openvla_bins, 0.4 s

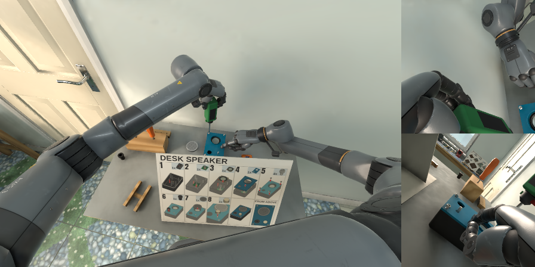R 161 70 806, -29 52 81, -94 -30 -14, 0, tips 35 78 94, 30 110 121, 6 40 64, -13 37 60. L 45 -114 683, -9 40 91, -94 27 -21, 35, tips 17 -19 124, 26 -71 125, 6 -70 125, -14 -43 57. Base. Head -11 54. Camera 734, 0 -59 -81

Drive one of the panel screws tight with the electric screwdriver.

128 128 128 128 128 128 0 128 128 128 128 128 128 128 128 128 128 128 128 128 128 128 128 128 128 54 128 128 128 128 128 128 128 128 128 128 128 128 128 128 128 128 128
